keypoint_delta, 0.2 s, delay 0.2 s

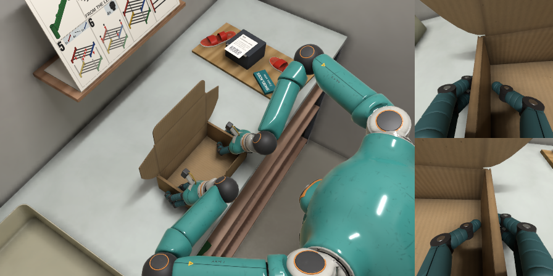R 55 1170 793, -50 70 50, 60 -14 79, 13, tips 0 -14 144, 12 17 146, -12 15 146. L -104 1166 588, -67 68 29, 57 23 79, 14, tips 0 23 144, 12 -10 147, -12 -7 146. Base. Camera 1195, 0 82 57, 100 0 0

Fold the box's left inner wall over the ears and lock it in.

R501503501488501485510496514t500490501i500507500m500508500 L500501500512505516489496485t500503502i500486500m500483501 B500500500
